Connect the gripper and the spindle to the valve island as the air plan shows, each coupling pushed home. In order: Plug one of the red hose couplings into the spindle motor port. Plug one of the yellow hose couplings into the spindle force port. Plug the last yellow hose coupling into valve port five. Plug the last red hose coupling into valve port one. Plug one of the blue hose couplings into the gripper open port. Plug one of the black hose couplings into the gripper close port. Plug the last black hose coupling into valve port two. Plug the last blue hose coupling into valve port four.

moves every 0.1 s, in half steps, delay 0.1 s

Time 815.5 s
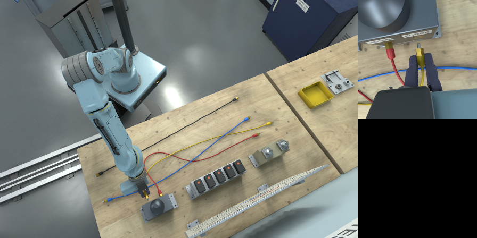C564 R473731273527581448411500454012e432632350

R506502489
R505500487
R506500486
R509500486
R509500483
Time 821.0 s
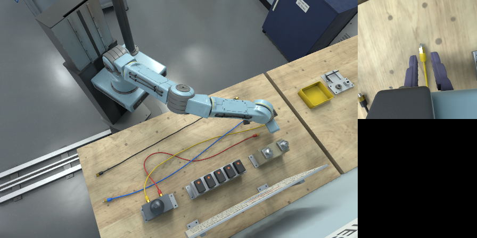C564 R613734362555581521536500407022e504682357

R504536504e500522497
R503530503499502499500e500522494
R501524501
R501514501
hold
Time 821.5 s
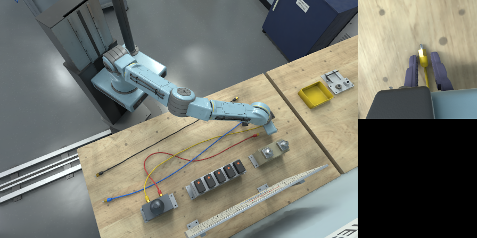C564 R614742363555581520535499406022e505687357

hold
R500502500500500500477
hold
hold
hold
hold
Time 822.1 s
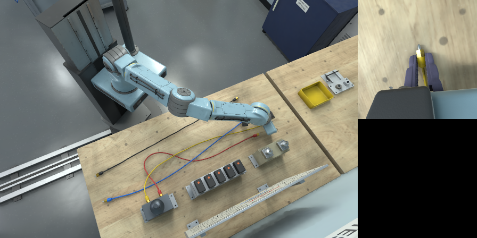C564 R614742363556581520535499406013e505687357

hold
R500500500
R497490503500502500500
R494476505500506500500
R483456505500516500500
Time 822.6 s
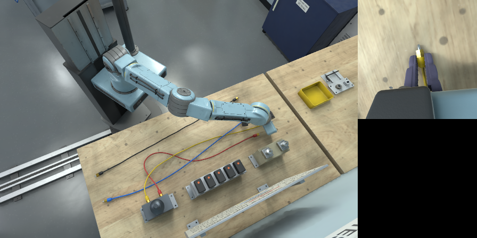C564 R614741364556581520534500406012e505686356

R466442504500524500500
R445436499500528500500
R425440496500530500500
R410454491501530501500
R403468489501528501500
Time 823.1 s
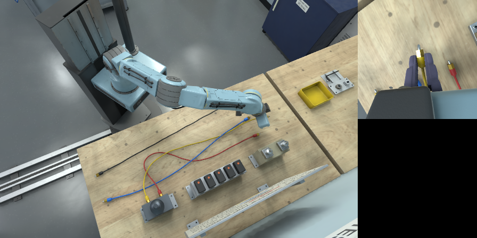C564 R599726364559580505510499400012e490656356

R399482487501530501500
R402494485501530501500e446410539
R405500479500528500500e456420549
R405502473500528500500
R417502475501526501500
